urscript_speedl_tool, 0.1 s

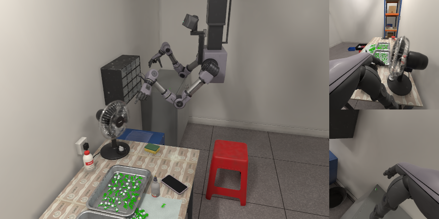R -101 709 2396, 0 100 0, -100 0 6, 96, tips 15 -12 123, 26 105 124, 5 106 125, -11 40 66, -27 38 60. L -209 721 1607, -57 81 -10, -12 3 99, 72, tips 15 12 123, 26 -105 125, 5 -44 75, -11 -40 66, -27 -38 60. Base. Camera 1797, -1 45 90, 100 2 0

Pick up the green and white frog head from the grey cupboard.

speedl(in_tool([0.000, 0.000, 0.000, 0.00, 0.00, 0.00]), a=5) # right
rq_move(0) # right
set_thumb([0.000, 0.000, 0.000]) # right
set_index([0.000, 0.000, 0.000]) # right
set_middle([0.000, 0.000, 0.000]) # right
set_ring([0.000, 0.000, 0.000]) # right
set_little([0.000, 0.000, 0.000]) # right
speedl(in_tool([0.000, 0.000, 0.000, 0.00, 0.00, 0.00]), a=5) # left
rq_move(65) # left
set_thumb([0.000, 0.000, 0.000]) # left
set_index([0.000, 0.000, 0.000]) # left
set_middle([0.000, 0.000, 0.000]) # left
set_ring([0.000, 0.000, 0.000]) # left
set_little([0.000, 0.000, 0.000]) # left
set_base([-0.002, -0.005, 0.01])
